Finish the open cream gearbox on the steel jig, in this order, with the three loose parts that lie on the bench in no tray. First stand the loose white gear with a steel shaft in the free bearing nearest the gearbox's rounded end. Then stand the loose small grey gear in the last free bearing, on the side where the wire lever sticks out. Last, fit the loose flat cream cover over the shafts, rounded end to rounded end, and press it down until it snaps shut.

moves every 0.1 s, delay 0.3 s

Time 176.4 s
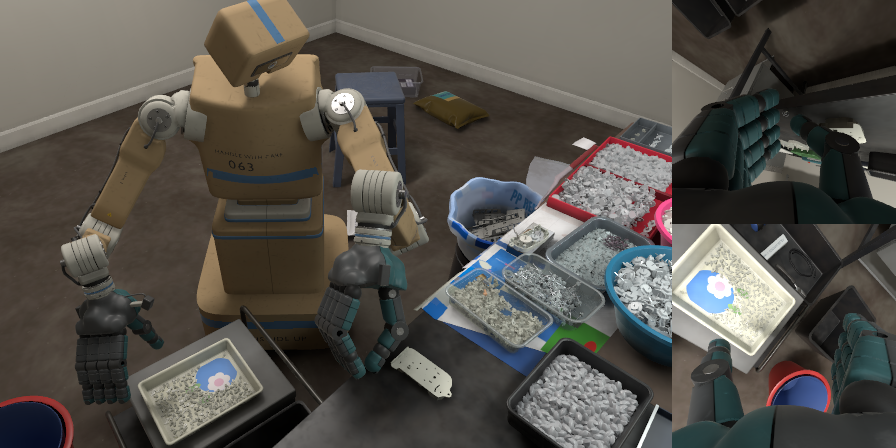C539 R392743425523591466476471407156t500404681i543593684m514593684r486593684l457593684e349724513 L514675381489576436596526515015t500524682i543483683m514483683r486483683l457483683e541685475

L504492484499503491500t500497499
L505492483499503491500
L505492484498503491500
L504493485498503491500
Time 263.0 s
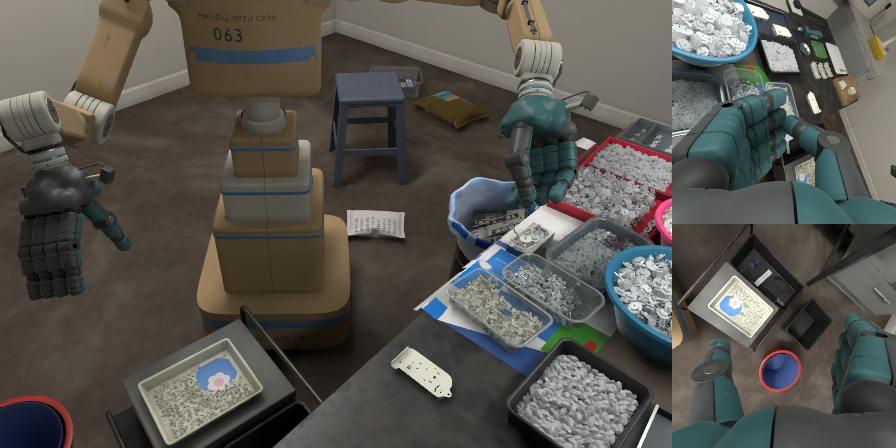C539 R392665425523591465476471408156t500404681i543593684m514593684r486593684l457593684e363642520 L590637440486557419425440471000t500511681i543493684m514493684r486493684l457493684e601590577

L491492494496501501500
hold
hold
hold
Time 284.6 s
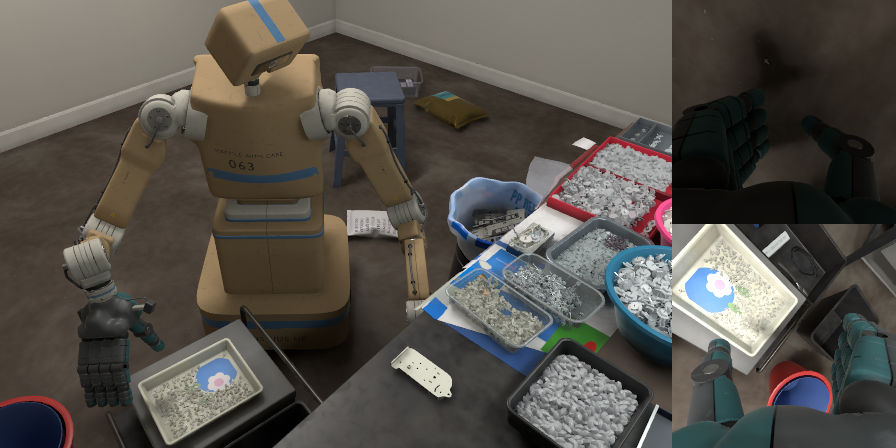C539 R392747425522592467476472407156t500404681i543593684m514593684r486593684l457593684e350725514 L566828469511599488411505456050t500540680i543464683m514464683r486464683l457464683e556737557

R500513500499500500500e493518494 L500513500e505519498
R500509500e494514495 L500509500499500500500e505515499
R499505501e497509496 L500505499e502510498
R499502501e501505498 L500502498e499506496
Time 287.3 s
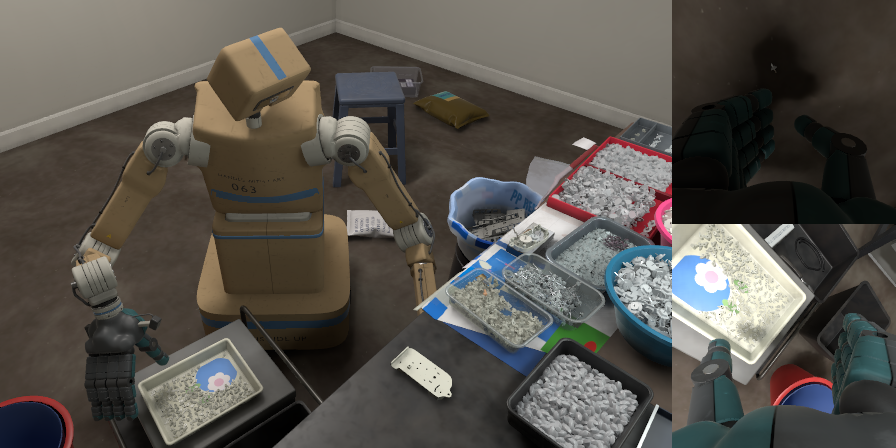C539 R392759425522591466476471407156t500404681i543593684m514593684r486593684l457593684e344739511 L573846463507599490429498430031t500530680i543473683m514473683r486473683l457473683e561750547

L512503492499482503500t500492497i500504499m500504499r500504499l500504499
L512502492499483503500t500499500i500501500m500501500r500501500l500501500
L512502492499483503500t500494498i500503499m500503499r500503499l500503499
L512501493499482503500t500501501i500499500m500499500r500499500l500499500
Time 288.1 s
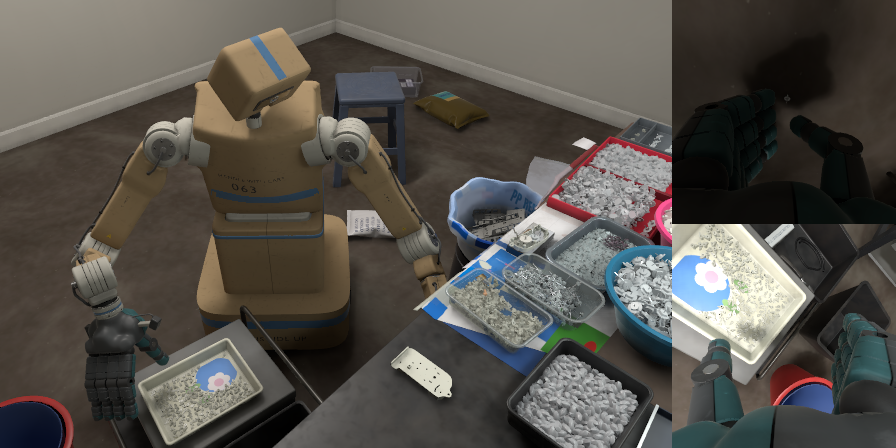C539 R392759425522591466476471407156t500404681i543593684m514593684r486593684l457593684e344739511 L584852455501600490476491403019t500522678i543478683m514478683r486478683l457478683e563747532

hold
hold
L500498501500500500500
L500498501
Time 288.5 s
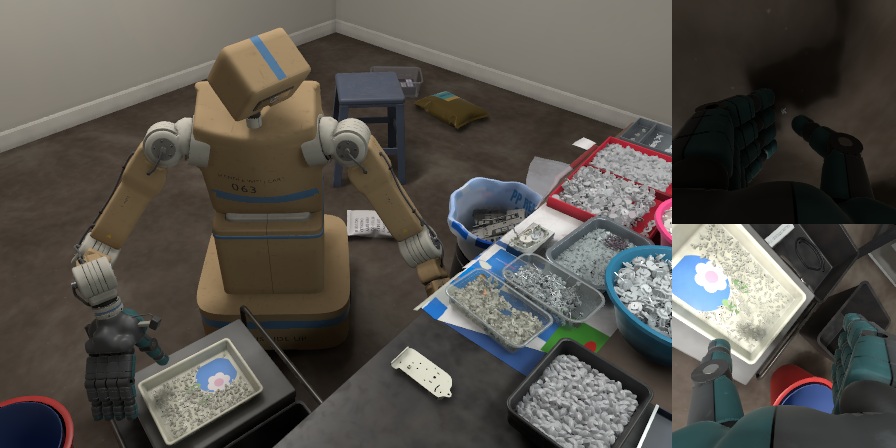C539 R392759425522591466476471407156t500404681i543593684m514593684r486593684l457593684e344739511 L588852452500599489497489401023t500525680i543477683m514477683r486477683l457477683e563745527

hold
hold
hold
hold
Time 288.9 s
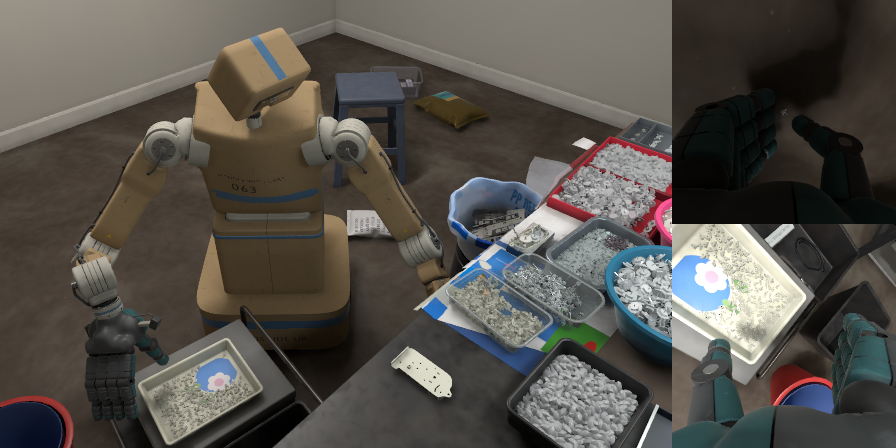C539 R392759425522591466476471407156t500404681i543593684m514593684r486593684l457593684e344739511 L588852452500599489498489401023t500526680i543477684m514477684r486477684l457477684e563745527

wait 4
L499500500500497500500
L499503499500494500500
L498504499500493500500
L498503499500494499500
L499501500500496499500
hold
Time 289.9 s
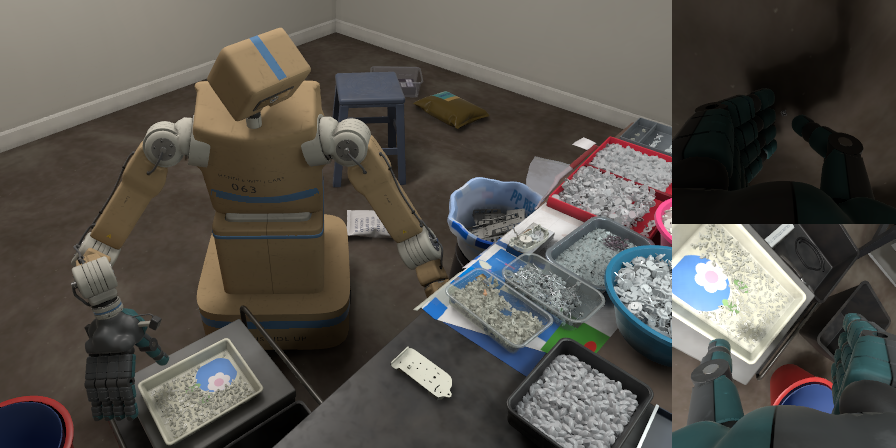C539 R392759425522591466476471407156t500404681i543593684m514593684r486593684l457593684e344739511 L588854452500599489504489401023t500526680i543477684m514477684r486477684l457477684e562745526

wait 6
L500498500
L500500501
L500500501
hold
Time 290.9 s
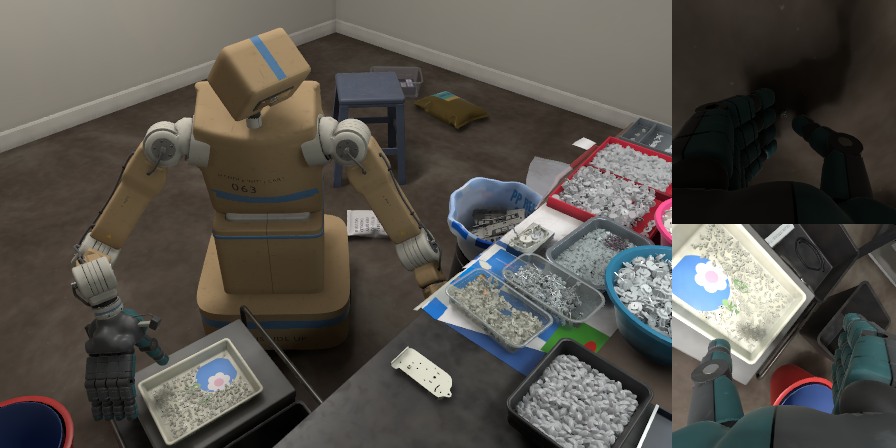C539 R392759425522591466476471407156t500404681i543593684m514593684r486593684l457593684e344739511 L588855451501599490509490401023t500526680i543477684m514477684r486477684l457477684e561746525

hold
hold
L500499500
L500500500
hold
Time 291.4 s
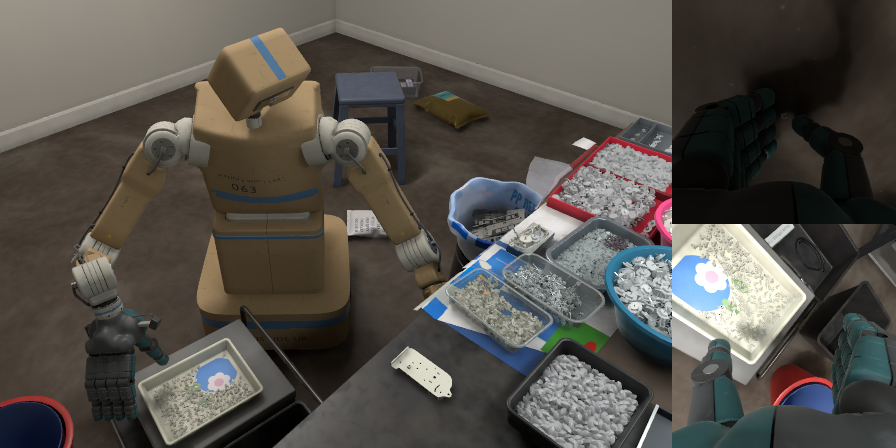C539 R392759425522591466476471407156t500404681i543593684m514593684r486593684l457593684e344739511 L588856452501599490509490401023t500526680i543477684m514477684r486477684l457477684e561746524

hold
L499498501
hold
hold
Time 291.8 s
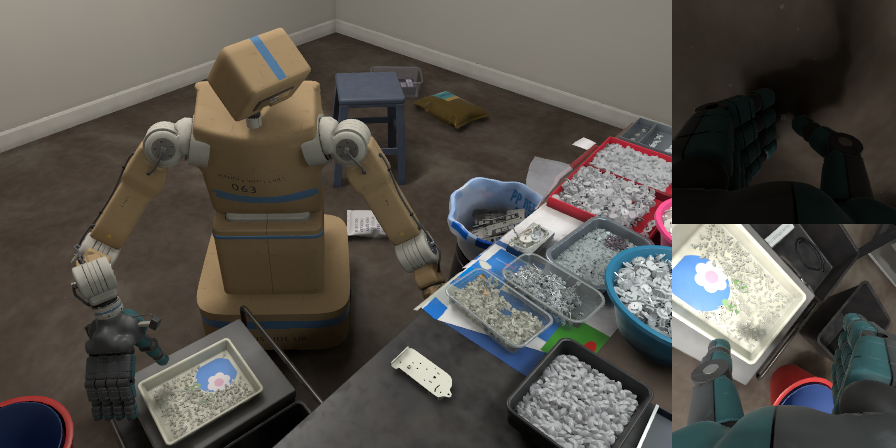C539 R392759425522591466476471407156t500404681i543593684m514593684r486593684l457593684e344739511 L588857451501599490509490401023t500526680i543477684m514477684r486477684l457477684e560745523

L500498501
L500499501
L499499500
L499498500
hold
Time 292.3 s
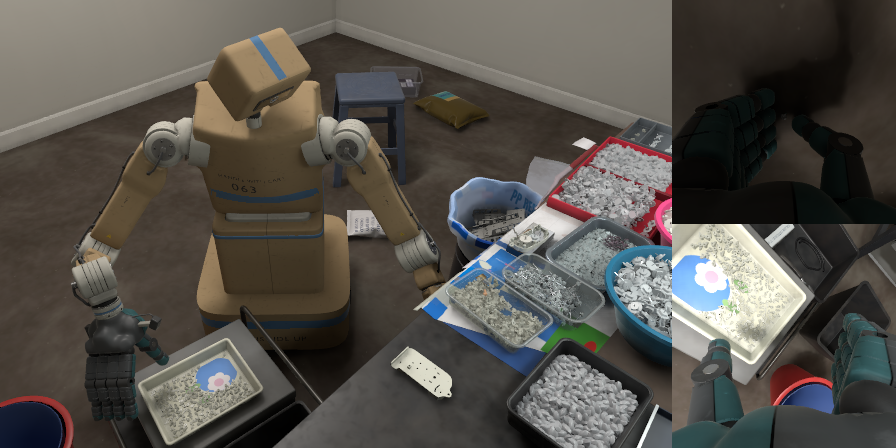C539 R392759425522591466476471407156t500404681i543593684m514593684r486593684l457593684e344739511 L588857451501599490509490401023t500526680i543477684m514477684r486477684l457477684e560746523

hold
L500499501
L500501501
hold
hold
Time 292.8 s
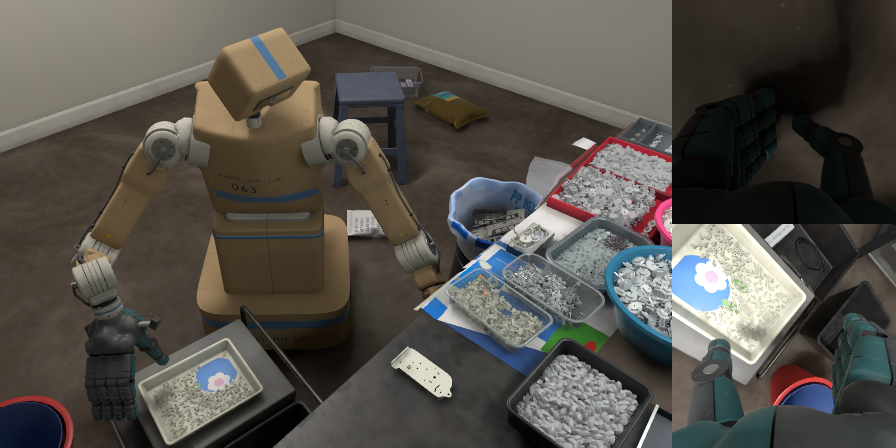C539 R392759425522591466476471407156t500404681i543593684m514593684r486593684l457593684e344739511 L588857451501599490509490401023t500526680i543477683m514477683r486477683l457477683e560745522

hold
hold
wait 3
L499498501t500497500i500502500m500502500r500502500l500502500
L499497501t500495500i500505500m500505500r500505500l500505500
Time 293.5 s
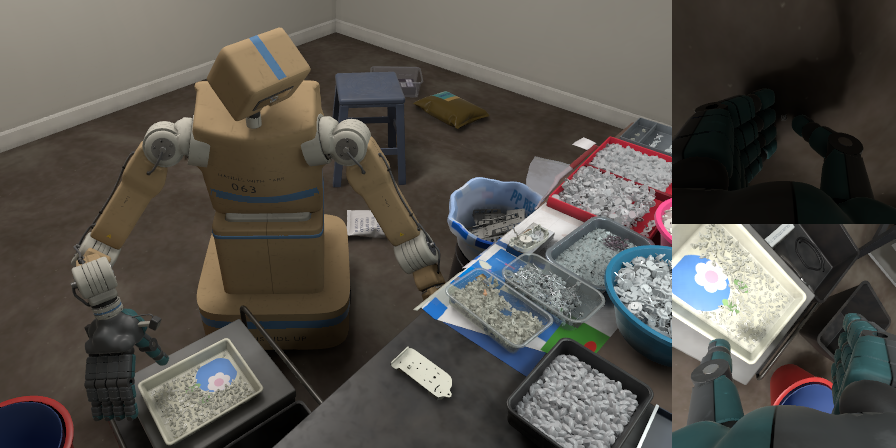C539 R392759425522591466476471407156t500404681i543593684m514593684r486593684l457593684e344739511 L588857451501600490509490401023t500526680i543477683m514477683r486477683l457477683e559745521

L499497501502498500500
L498496500504497500500t500498499i500501500m500501500r500501500l500501500
L498496500503497500500t500493497i500502499m500502499r500502499l500502499
L499498502t500499500i500502500m500502500r500502500l500502500
Lt500496499i500502500m500502500r500502500l500502500
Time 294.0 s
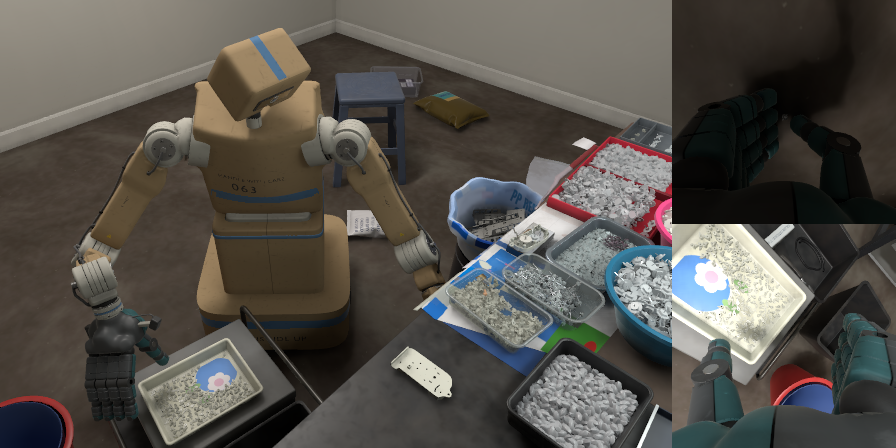C539 R392759425522591466476471407156t500404681i543593684m514593684r486593684l457593684e344739511 L588858452501600492510492401016t500522680i543481683m514481683r486481683l457481683e559745521

Lt500492497i500503499m500503499r500503499l500503499
Lt500487495i500505498m500505498r500505498l500505498
Lt500503502i500500501m500500501r500500501l500500501
Li500498501m500498501r500498501l500498501
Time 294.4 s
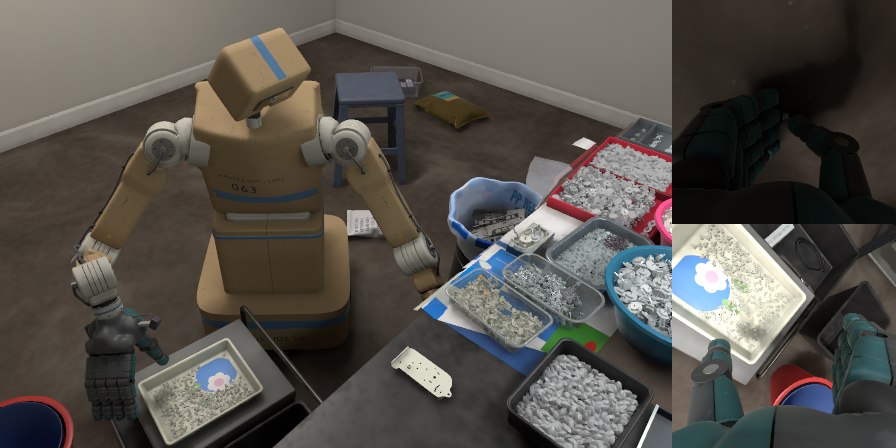C539 R392759425522591466476471407156t500404681i543593684m514593684r486593684l457593684e344739511 L588857452501600494513494401011t500519679i543483683m514483683r486483683l457483683e559745519

Lt500508503
hold
hold
hold
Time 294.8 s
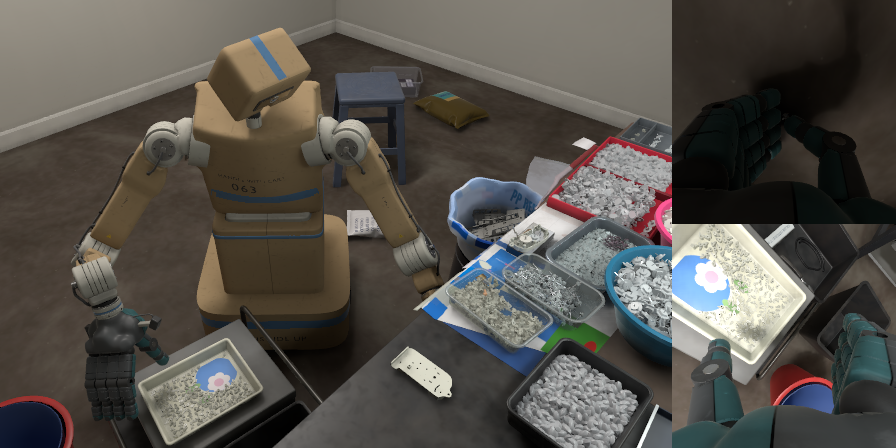C539 R392759425522591466476471407156t500404681i543593684m514593684r486593684l457593684e344739511 L588857452501600494512494401006t500516679i543484683m514484683r486484683l457484683e559745519

hold
hold
L500498501
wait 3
Lt500496500i500504500m500504500r500504500l500504500
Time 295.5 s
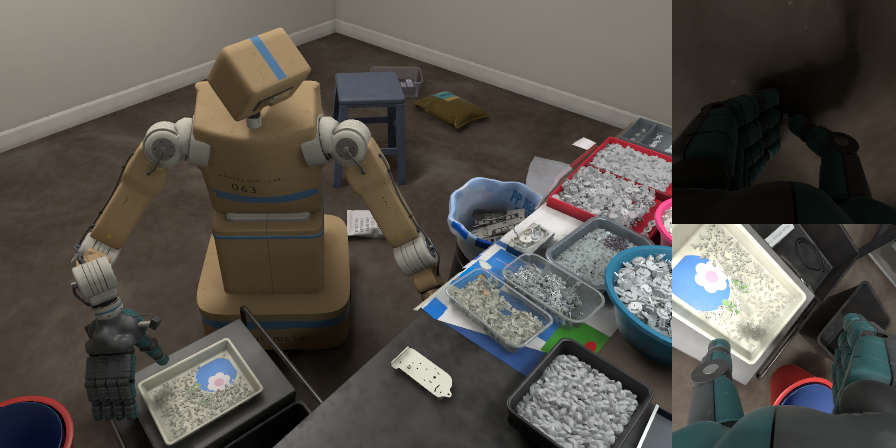C539 R392759425522591466476471407156t500404681i543593684m514593684r486593684l457593684e344739511 L588858452501600494512494401012t500520680i543483683m514483683r486483683l457483683e559745518

hold
Lt500496500i500504500m500504500r500504500l500504500
Lt500496500i500505500m500505500r500505500l500505500
Lt500496500
Lt500496500i500505500m500505500r500505500l500505500
Lt500496500
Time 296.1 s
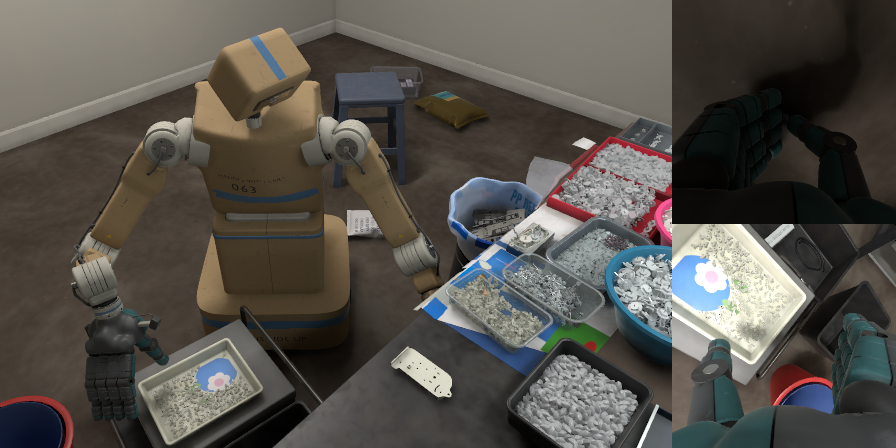C539 R392759425522591466476471407156t500404681i543593684m514593684r486593684l457593684e344739511 L588858452501600494512494401005t500517680i543486683m514486683r486486683l457486683e558745518

Lt500499500i500501500m500501500r500501500l500501500
Lt500499500
Lt500499500
hold
